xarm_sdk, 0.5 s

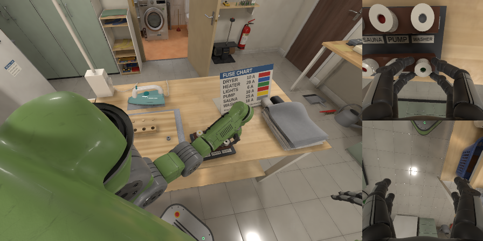R 468 -414 205, 0 1 -100, 58 81 1, 126, tips 18 -74 147, 18 74 147, -18 74 147, -18 -74 147. L 557 78 66, -1 0 -100, 74 -67 -1, 33, tips 18 24 146, 18 -25 147, -18 -25 147, -18 25 147. Base. Head 37 53. Camera 93 43 777, 48 37 -80, 60 -80 0
right.set_servo_cartesian([468.3, -413.6, 204.7, 179.6, -0.1, 144.3])
right.set_gripper_position(850)
right.move_thumb(18.4, -73.9, 146.7)
right.move_index(18.4, 73.7, 146.7)
right.move_middle(-18.4, 73.7, 146.7)
right.move_ring(-18.4, -73.7, 146.7)
left.set_servo_cartesian([557.3, 77.7, 66.4, -179.7, 0.2, 48.0])
left.set_gripper_position(224)
left.move_thumb(18.3, 24.3, 146.4)
left.move_index(18.4, -25.0, 146.6)
left.move_middle(-18.4, -24.6, 146.5)
left.move_ring(-18.4, 24.6, 146.5)
base.move(0.0, 0.0, 0.0)
head.move(37.1, 52.7)

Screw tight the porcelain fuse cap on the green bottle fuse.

right.set_servo_cartesian([468.5, -413.6, 204.6, 179.6, -0.1, 144.3])
right.move_ring(-18.4, -73.6, 146.7)
left.set_servo_cartesian([557.5, 77.1, 66.7, -179.7, 0.1, 109.1])
left.set_gripper_position(225)
left.move_thumb(18.3, 24.4, 146.9)
left.move_index(18.4, -24.9, 146.7)
left.move_middle(-18.4, -24.7, 146.4)
left.move_ring(-18.4, 25.4, 146.3)
base.move(-0.1, 0.0, 0.0)
